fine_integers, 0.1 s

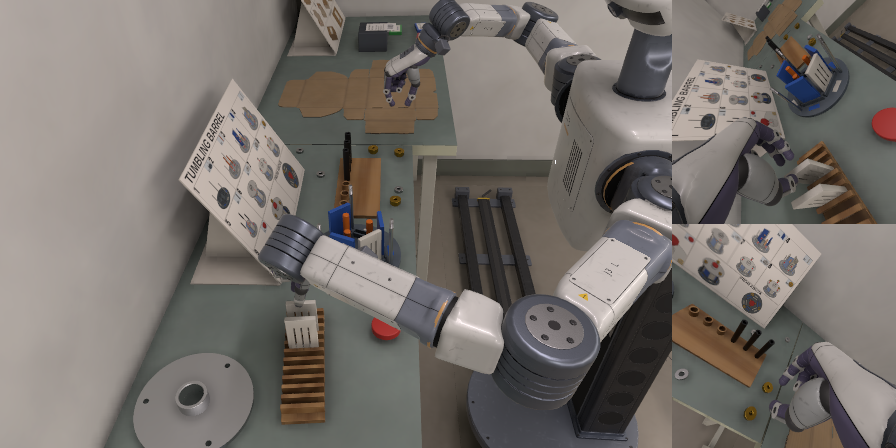R 441 -352 174, 1 0 -100, 100 0 1, 12, tips 15 28 124, 15 66 126, 7 43 74, -10 40 66, -21 39 59. L 608 259 123, 14 2 -99, -12 99 0, 17, tips 15 -31 124, 24 -63 125, 6 -63 125, -9 -40 66, -21 -39 59. Base. Camera 455 856 771, 11 -77 -63, -99 -10 -5
44113,-35160,17402,22137,22202,43,1152,1500,2804,12421,1538,6582,12553,667,4331,7421,-1021,4013,6592,-2119,3922,5908,60799,25853,12302,-1737,29925,102,1735,1512,-3077,12418,2386,-6297,12520,629,-6328,12525,-948,-4034,6596,-2088,-3947,5905,0,0,0

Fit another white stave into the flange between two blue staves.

44109,-35150,17403,22110,22227,22,1126,1506,2768,12421,1523,6511,12548,663,4331,7389,-1030,4069,6554,-2141,3988,5837,60788,25860,10583,-1747,29931,104,984,1512,-3477,12418,2386,-5897,12520,629,-5828,12525,-950,-4039,6545,-2068,-3949,5910,0,6,0
